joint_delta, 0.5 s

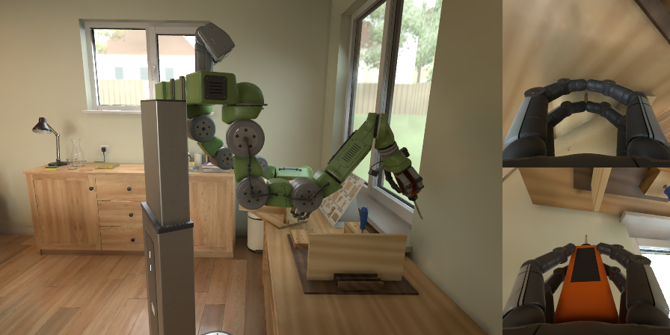R joints 25 8 65 69 56 -138 -40, 589 -420 1102, 53 -19 -83, 34 94 1, 29, tips 19 -22 145, 18 23 144, -18 26 146, -18 -25 146. L joints -2 39 22 22 29 -100 39, 651 188 769, -1 4 -100, -100 -10 0, 0, tips 18 6 131, 18 -6 131, -18 -7 131, -18 6 131. Torso joints 688. Base. Camera -334 -966 1362, 49 85 -20, 87 -50 1

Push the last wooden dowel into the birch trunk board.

R499503499497499500501485t499534483i501451464m502450472r502550468 L500528454489483538484500t500498498i500505498m500503498r500497498 B500500500
